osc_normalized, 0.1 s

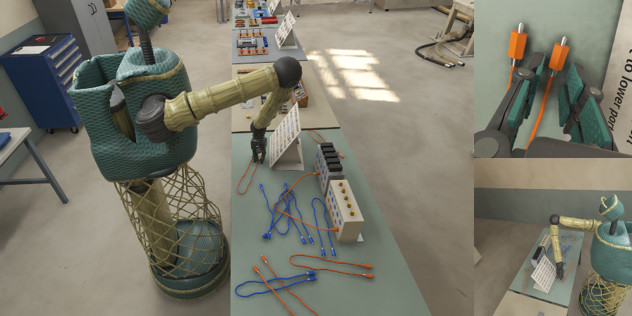R 512 100 20, 3 6 -100, 90 -43 0, 28. Base. Camera 307 -1196 1141, 4 76 -65, 99 -10 -5

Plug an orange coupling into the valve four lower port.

[0.000, 0.006, 0.000, 0.000, 0.000, 0.000, 0.50, 0.000, 0.000, 0.000]
